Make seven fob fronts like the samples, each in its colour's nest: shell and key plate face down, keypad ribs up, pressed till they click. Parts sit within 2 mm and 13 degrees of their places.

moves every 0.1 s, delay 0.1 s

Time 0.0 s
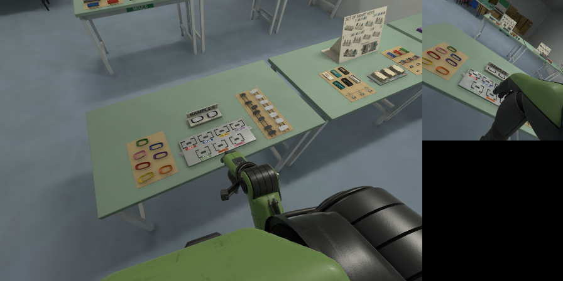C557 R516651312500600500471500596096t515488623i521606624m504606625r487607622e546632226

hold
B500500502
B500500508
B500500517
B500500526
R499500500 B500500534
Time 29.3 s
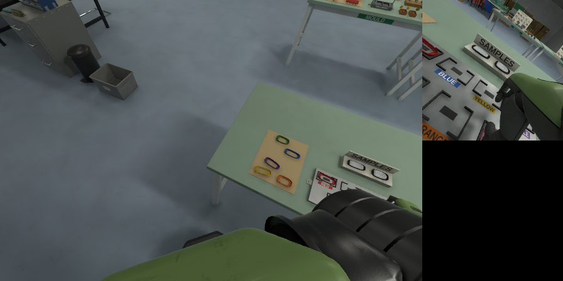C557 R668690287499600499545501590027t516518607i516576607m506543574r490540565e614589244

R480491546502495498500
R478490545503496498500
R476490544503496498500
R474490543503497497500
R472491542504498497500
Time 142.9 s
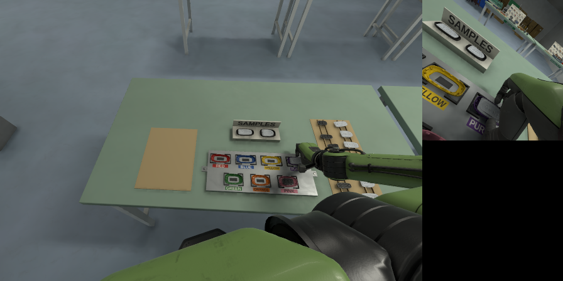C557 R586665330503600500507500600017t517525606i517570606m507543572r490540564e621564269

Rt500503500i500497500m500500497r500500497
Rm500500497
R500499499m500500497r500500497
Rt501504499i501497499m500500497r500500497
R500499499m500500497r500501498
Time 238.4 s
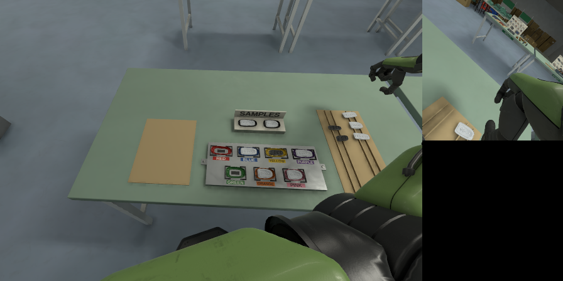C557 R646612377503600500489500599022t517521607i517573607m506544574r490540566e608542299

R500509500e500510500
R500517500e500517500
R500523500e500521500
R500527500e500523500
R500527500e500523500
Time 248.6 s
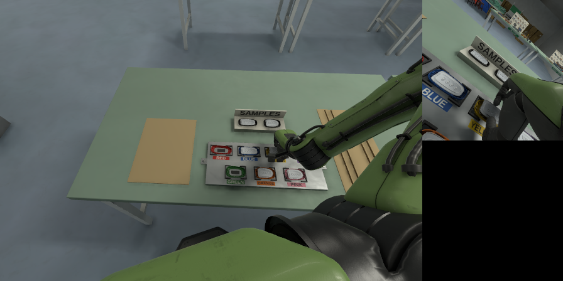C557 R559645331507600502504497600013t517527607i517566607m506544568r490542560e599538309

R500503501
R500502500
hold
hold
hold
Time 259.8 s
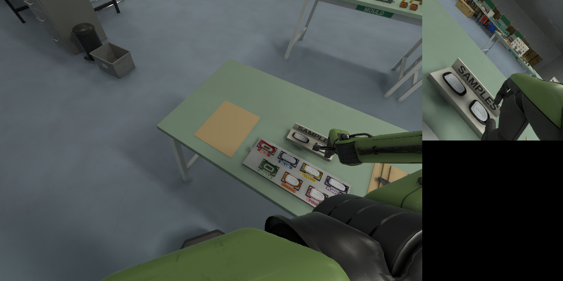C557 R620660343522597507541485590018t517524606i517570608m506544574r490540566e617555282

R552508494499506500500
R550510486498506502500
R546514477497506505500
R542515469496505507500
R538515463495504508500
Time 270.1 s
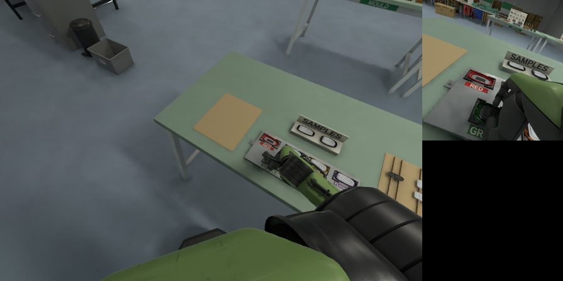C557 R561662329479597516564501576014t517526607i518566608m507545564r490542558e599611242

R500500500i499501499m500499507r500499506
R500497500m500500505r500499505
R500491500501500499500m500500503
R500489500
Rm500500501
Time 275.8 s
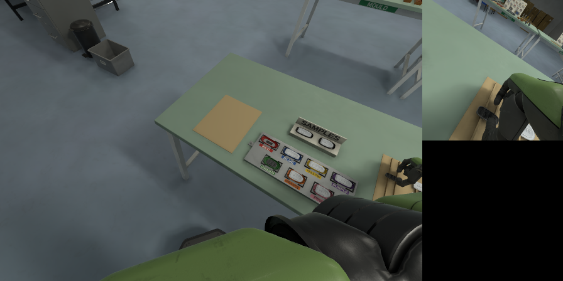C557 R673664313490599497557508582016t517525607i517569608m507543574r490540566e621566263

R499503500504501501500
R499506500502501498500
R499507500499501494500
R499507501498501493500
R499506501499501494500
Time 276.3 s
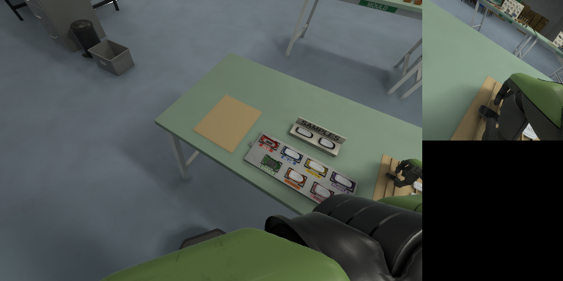C557 R673666314493600500559504581016t517525607i517569608m507543574r490540566e621567261

R500505499500501496500
R500504499501500498500
R500502500501500499500
hold
hold
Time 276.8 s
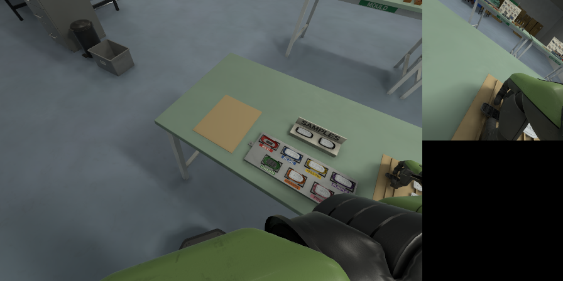C557 R673668314500600500560500580016t517525607i517569608m507543574r490540566e621569260

hold
Rt501508499i501492500
Rt500505500i500499500
Rt501503499i501497499m500500498r500500498
Rt500503500i500495500m500500501r500500501
Rt500506500i500495500r500500501
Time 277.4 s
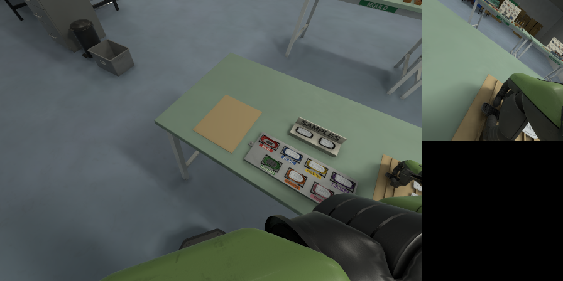C557 R673668314500600500560500580010t517530606i517566608m507543574r490540565e621569260

Rt500502500
Rt500498499i500499499
Rt501500498i501496498m500500498r500500498
R500497500499500501500t501501498m500500497r500500497
R500490500497499504500t501503499i501496499m500500497
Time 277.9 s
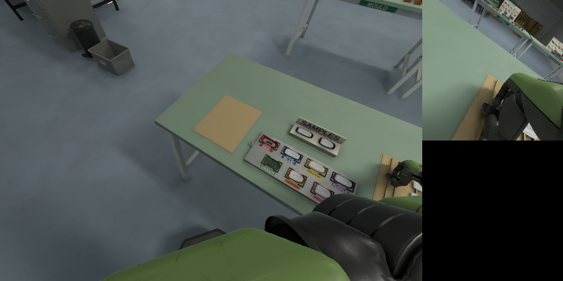C557 R673668314500600500560500580007t517530606i518562607m507543574r490540566e621569260

R500487506496499503500m500500497r500500497
R500488516499499498500t499503499m500500497r500500497
R498491525502499494500i500496498m500500497
R495492530503499492500m500500497r500500497
R491493531504499490500
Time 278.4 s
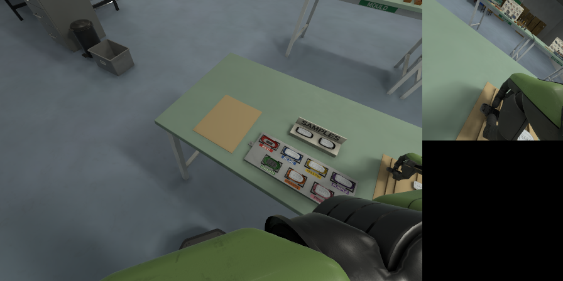C557 R673663319500600498559502581006t518531606i518562608m507543569r490540561e621564266

R488495529504500490500m500500497r500501498
R485496525504501490500
R483496522504501490500
R483496520504501490500m500501498r500501499
R482494518504501491500
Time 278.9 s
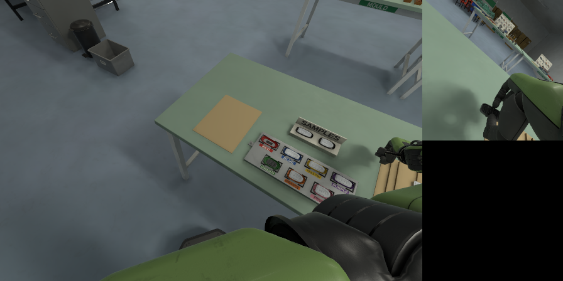C557 R668661334518598504558486580007t518531607i518562608m507543566r490541559e620562271

R481493515503501491500
R480491514503502491500
R478490513503502492500
R477488512503502492500
R476487511503502492500
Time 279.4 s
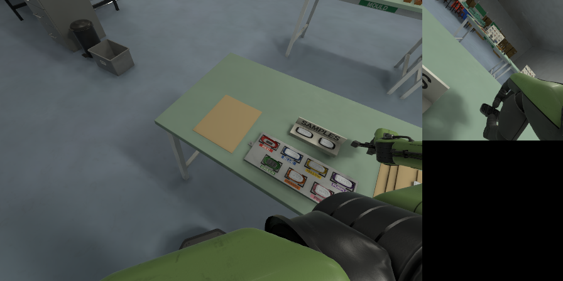C557 R658656343535593509556471577007t517531607i518562608m507544564r490542558e620562272

R474486509503503493500
R469485508502503494500
R464485507502502496500
R459488505
R453492503501500502500
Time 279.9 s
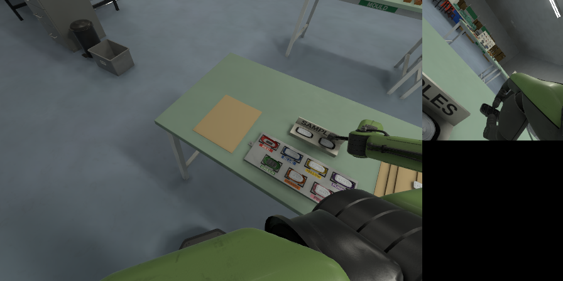C557 R643649348546588511556461573007t517531607i518562608m507544564r490542558e620566270

R449495502501500505500
R449498501501499507500
R449503500500498509500
R450507500500498510500
R450510500499498511500
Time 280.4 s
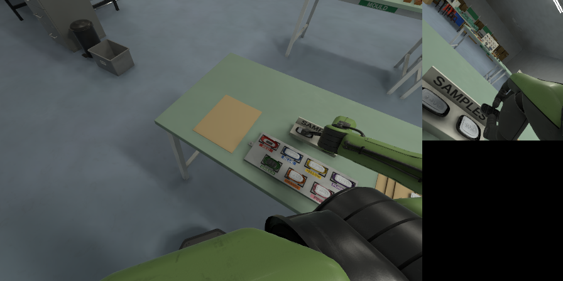C557 R616647349537592513559466573007t517531607i518562608m507544564r490542558e617581265

R450512500499498512500
R451514501498498512500
R451516502498498512500
R451518504497498512500
R452519506496498512500
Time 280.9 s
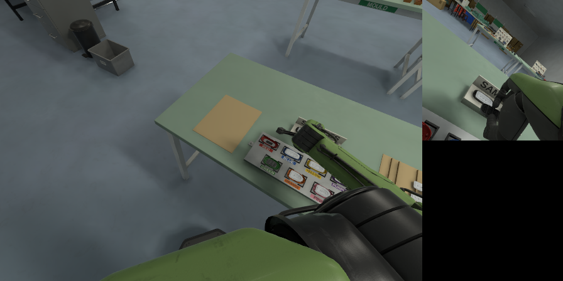C557 R589654350517598511562481576007t517531607i518562608m507544564r490542558e604605261

R456519507496498511500
R462517507496498509500
R469513506497499507500
R477509505498499506500
R485506503
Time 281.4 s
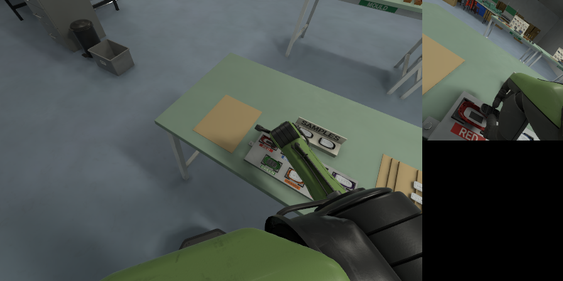C557 R567663353499600504562497579007t517531607i518562608m507544564r490542558e584622263

R494503501499500502500
R499501500
hold
hold
R499502500501501501500
R499503500502503503500
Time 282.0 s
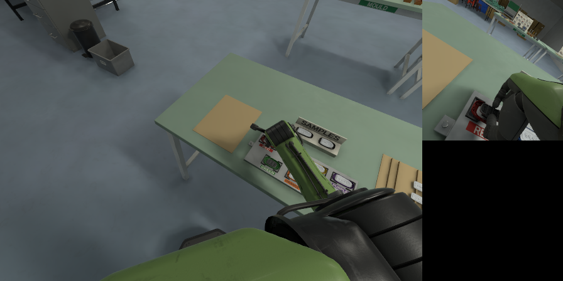C557 R563664354495600503562501579007t517531607i518562608m507544564r490542558e580624264

R500503499
R500502499
R500501500
R500501500
hold
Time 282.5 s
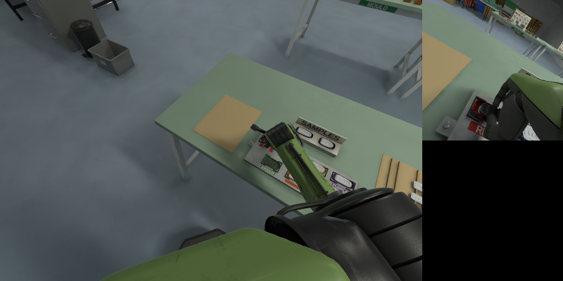C557 R563666354493600505564501577007t517531607i518562608m507544564r490542558e580624263

hold
Ri501497499
Rt500501500i500499500
Rt500499500i500501500
Rt500497501i499502500
Rt500495502i499504500
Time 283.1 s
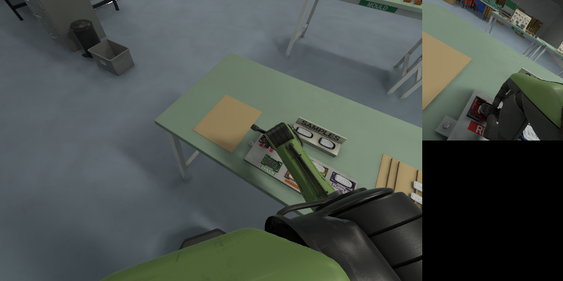C557 R563666354493600505564501577007t517531607i518562608m507544564r490542558e580624263

Rt500496500i499505500m500499504r500499503
Rm500500506r500499505
Rm500500506r500499506
R500499500t500500499m500500506r500499505
R500493500
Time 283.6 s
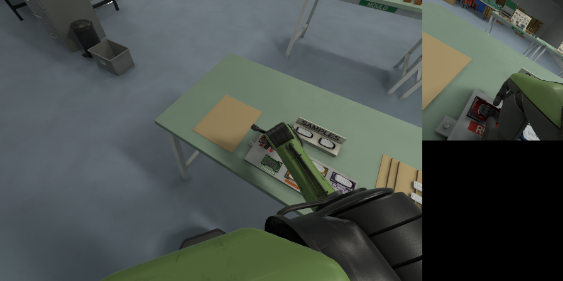C557 R563666354493600505564501577014t517526607i517567608m507544569r490541562e580624263

R500488500501500499500m499500503r500500502
R500491500r500500501
hold
Rm500500501
hold
R501500499t499496500i499504499
R508500493500501498500t499494500i499505499
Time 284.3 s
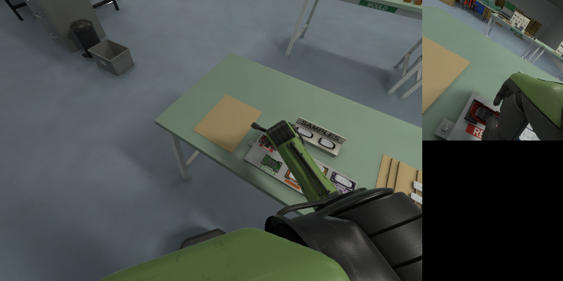C557 R563662354494600506564499577014t517526606i517567608m506544574r490540566e581623264

R518500486501502497500t499495500
R527500479501502495500
R534500474501503494500
R539499471500503492500
R543498470500503491500
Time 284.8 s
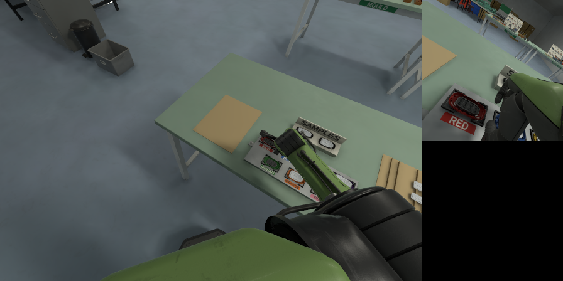C557 R574662345501600507566494575022t516521606i517572607m506544574r490540566e593616257

R544498471499503491500
R545498473498503490500
R546498476498503490500
R548498479498503489500
R550499484498502489500
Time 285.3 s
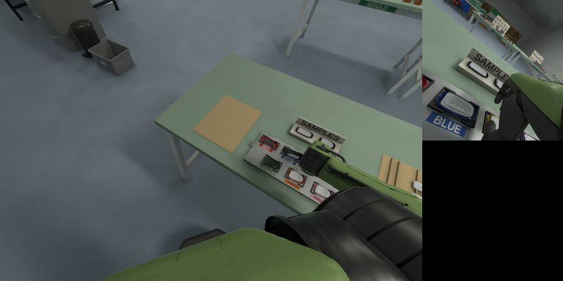C557 R598661330518598505568484572022t516521606i517572607m506544574r490540566e614591253

R552500491498501490500
R552501500499501491500
R552501507500500493500
R552502511501499495500
R551501513500498497500
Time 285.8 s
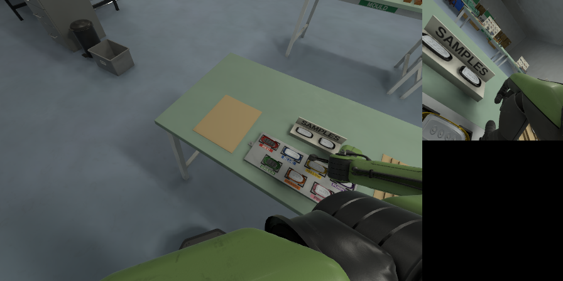C557 R627661327535594503566474571022t516521606i517572607m506544574r490540566e621569263

R548501513500498499500
R543500511500497501500
R540499508500498503500
R537498505499498503500
R534499501499498504500
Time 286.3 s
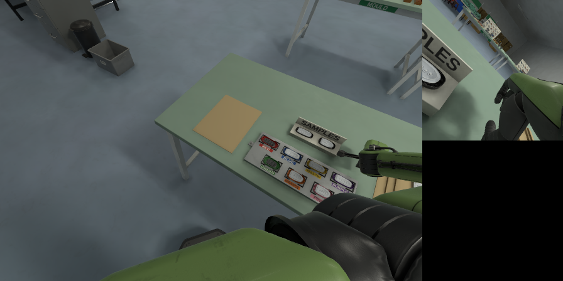C557 R652662333534594505562473574022t516521606i517572607m506544574r490540566e621563270

R533500497499498505500
R530501493499498506500
R528500489498498506500
R526500486498499507500
R525500483499499507500
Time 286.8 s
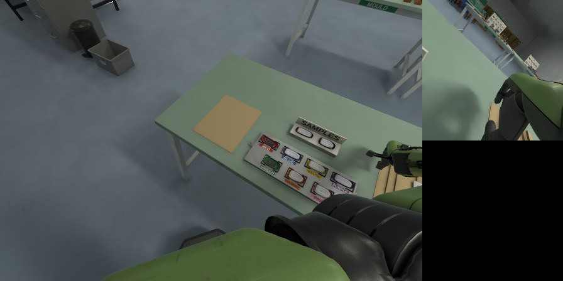C557 R669662330525597503562482576022t516521606i517572607m506544574r490540566e621563269

R523501478499499507500
R521500475499499508500
R519500472499499508500
R517500469499499508500
R515501464499500508500
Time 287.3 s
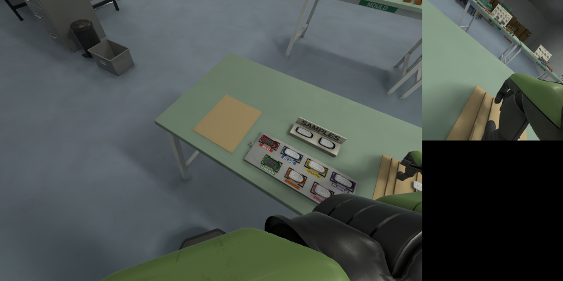C557 R680663318510599501562493578022t516521606i517572607m506544574r490540566e621566263

R513501461499500508500
R509502462499500508500
R506502466500500507500
R503502472500500505500
R501502479500500503500
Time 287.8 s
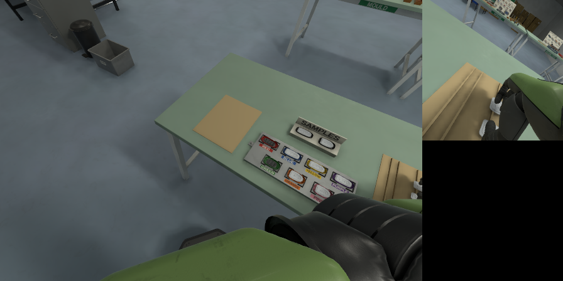C557 R686664299495600500562503578022t516521606i517572607m506544574r490540566e621572255

R500501489
hold
R500500500500500500500
hold
R500501500
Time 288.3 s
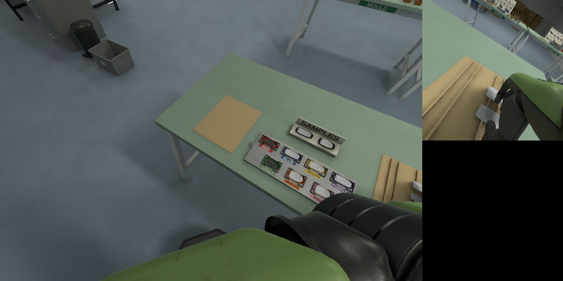C557 R686665293493600500562504578022t516521606i517572607m506544574r490540566e620574253

R500505500500500498500
R500509501501500496500
R500510501501501496500
R500508500500501496500
R500505500499500497500
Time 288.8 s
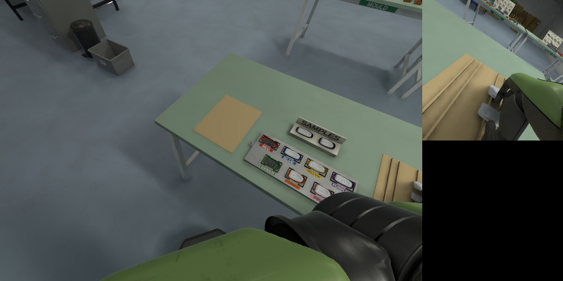C557 R686667293497600501563501578022t516521606i517572607m506544574r490540566e620576252

R499503500499500498500
R499502500
hold
hold
hold
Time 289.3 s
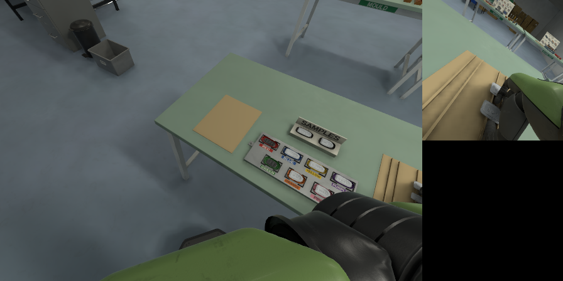C557 R686669293500600500563500578022t516521606i517572607m506544574r490540566e620577251

Rt501508500i501492500
Rt501505500i500499500
Rt500503499i500497499m500500498r500500498
Rt500503500i500495500m500499500r500500501
Rt500506500i500496500r500500501
Rt500502501i500496501m500500501r500500501
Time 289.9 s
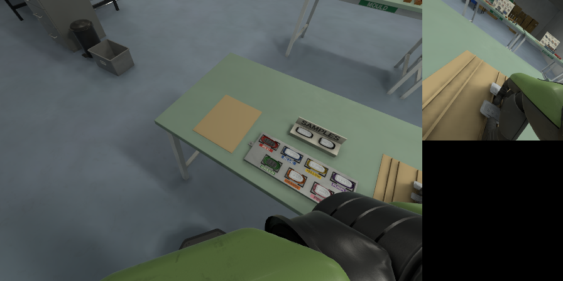C557 R686669293500600500563500578013t517527606i517567607m506543574r490540565e620577251

Rt500498500i500499500
Rt501500499i501497499m500501498r500500498
R500497500499500501500t501502498i501496498m500500497r500500497
R500490500498499503500t501504499m500500497r500500497
R500487506t500504499i500496499m500500497r500500497
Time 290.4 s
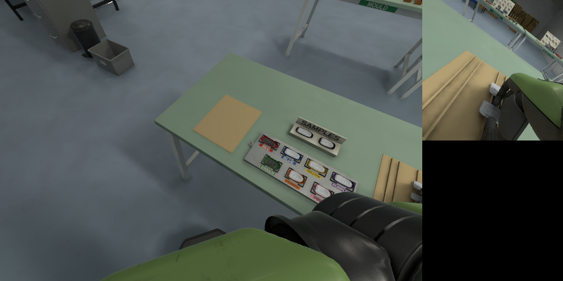C557 R686668293499600499563502578013t518527606i518566607m506544572r490540564e620576252

R501489516499499499500m500500497r500500497
R500491526500500495500m500500497r500500497
R498492533500500493500m500500497r500500497
R495493536500500491500
R492495536501501491500m500500497r500501498
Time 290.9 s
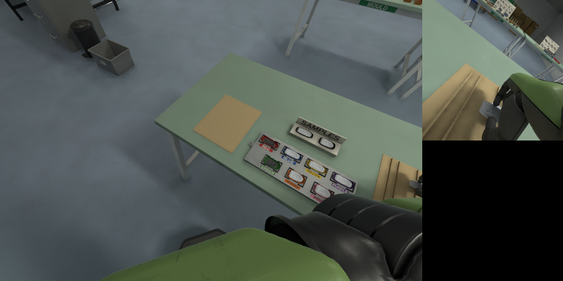C557 R686663305505600498562499578013t517527607i517566608m506544567r490540560e621570257

R488497534502501491500
R486499530502501491500
R484499526502501491500i501495498m500501499r500501499
R482499523502501491500
R480499520502501492500
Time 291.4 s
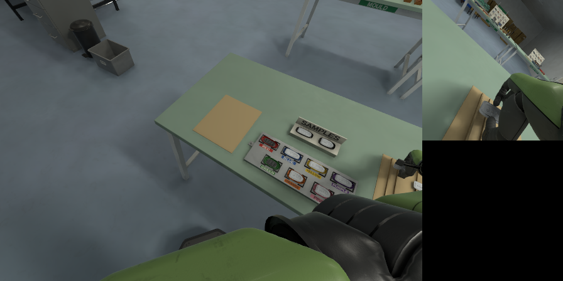C557 R680662322521598500563486577013t517527607i517566608m506544565r490542558e621566265

R478499517502501492500
R476498514502501493500
R475499511501502493500e499497505
R473500507501502494500e499497506
R470501505501502495500
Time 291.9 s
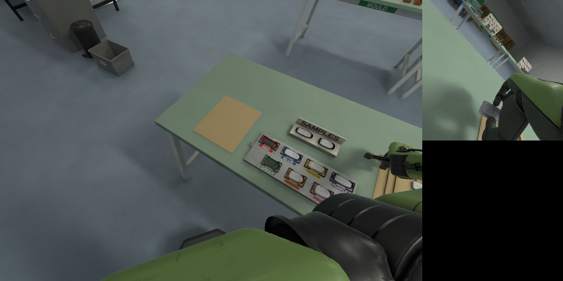C557 R668661330535594502562475575013t517527607i518566608m506545564r490542557e621564267

R469499502501502495500
R467498499501502495500
R464499496500503496500
R460501493500503498500
R456501490499503500500
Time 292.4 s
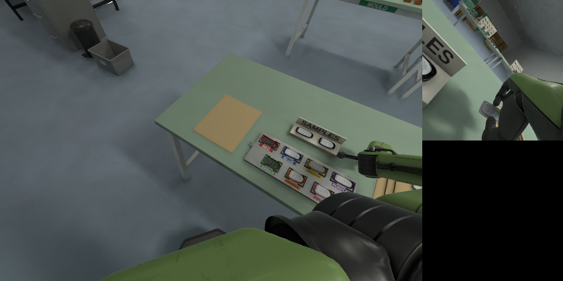C557 R651661329543590501563469571013t517527607i518566608m506545564r490542557e621565267

R454500489
R451499489498501502500
R449499491499501504500
R449499495500500507500
R449500501500499509500
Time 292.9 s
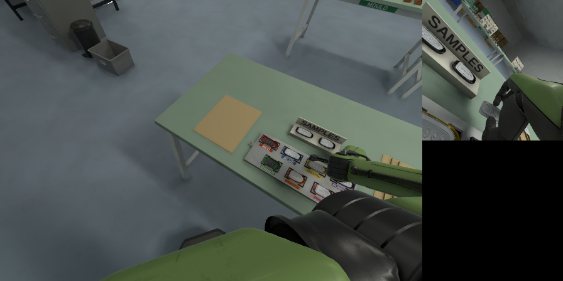C557 R625660325539592498566473570013t517527607i518566608m506545564r490542557e620573261

R450501509501498510500
R451502515502497511500
R453502519502497511500
R454502522503497511500
R455502525503497511500
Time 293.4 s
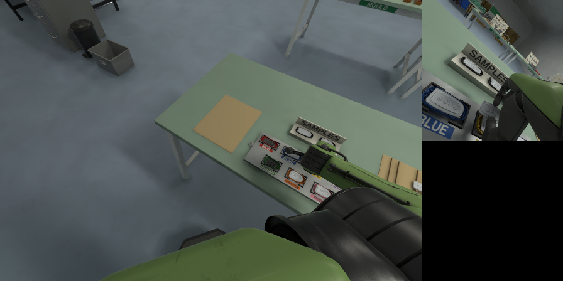C557 R598661332521598502567484572013t517527607i518566608m506545564r490542557e613593254

R456502527502496510500
R456502528502496510500
R457503529502496510500
R460503527501497509500
R465504523500497508500
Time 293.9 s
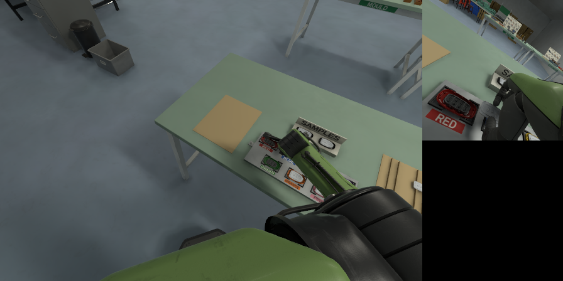C557 R574662347502600506565494576013t517527607i518566608m506545564r490542557e594615257

R472504518500497506500
R479504513500498505500
R487503508500499503500
R494502504
hold
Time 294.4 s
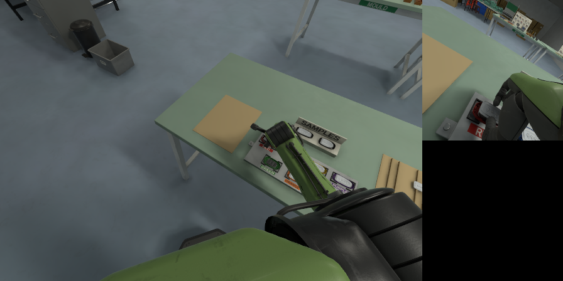C557 R562664354493600505562500578013t517527607i518566608m506545564r490542557e580624264

R500500499500500500500
hold
hold
R499502499502499501500t499503499
R500503499
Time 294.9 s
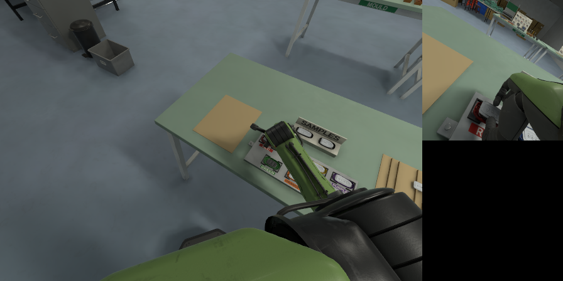C557 R562664354493600506562500579013t517527607i518566608m506545564r490542557e580624264

R500503499
R500502500
hold
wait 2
Rt500502499i501498499
Rt501500500i500499500
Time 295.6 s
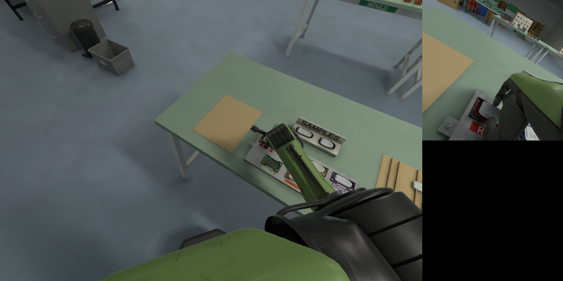C557 R562666354492599507561499579013t517527607i518566608m506545564r490542557e581624263

Rt500498500i500502500
Rt499497500i499503500
Rt499495500i499505500
Rt499496500i499506500m500499505r500499504
Rm500500506r500499505
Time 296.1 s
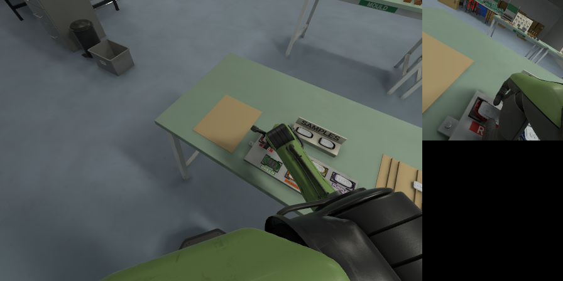C557 R562666354492599507561499579018t516524607i517568608m506545564r490542557e581624263

Rt500499499m500500506r500498506
Rm500500505r500499505
Rm500499504
R500498500r500500502
R500495500
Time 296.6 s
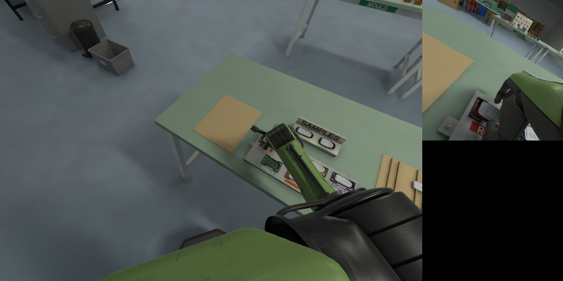C557 R562666354492599507561499579022t516521606i517573608m506544573r490540565e581624263

R500495500r500500501
hold
R500499500500500500500
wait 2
Rt501508500i501491499
Rt500506500i500498499
